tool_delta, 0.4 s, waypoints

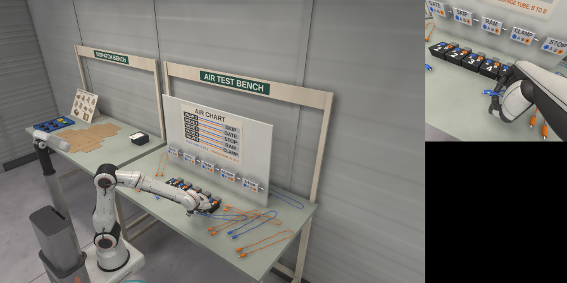R -140 1166 1339, -29 93 23, 63 0 78, 0, tips 25 50 155, 26 79 157, 9 65 89, -14 62 78, -32 60 71. Base. Camera 2063, -1 46 89, 100 2 0

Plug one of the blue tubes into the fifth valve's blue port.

R505508455500500500499t501510496i502490495m500500500r500500501l501500500 B500500500
